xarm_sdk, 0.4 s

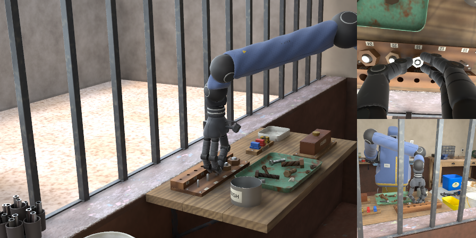R 801 257 46, 0 0 -100, -33 95 0, 16, tips 0 -19 176, 15 17 178, -15 21 178. Base. Camera -481 1350 684, 78 -57 -27, -60 -80 -4
arm.set_servo_cartesian([801.4, 256.5, 45.9, 180.0, -0.2, -161.0])
arm.set_gripper_position(89)
arm.move_thumb(0.0, -19.5, 176.3)
arm.move_index(15.2, 17.2, 177.6)
arm.move_middle(-15.2, 20.7, 178.4)
base.move(0.0, 0.0, 0.0)

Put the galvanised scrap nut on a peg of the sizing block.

arm.set_servo_cartesian([801.8, 257.3, 36.2, 180.0, -0.2, -160.9])
arm.set_gripper_position(8)
arm.move_thumb(0.0, -7.7, 171.5)
arm.move_index(15.2, 9.2, 174.7)
arm.move_middle(-15.2, 9.9, 174.5)
base.move(0.0, -0.1, 0.0)
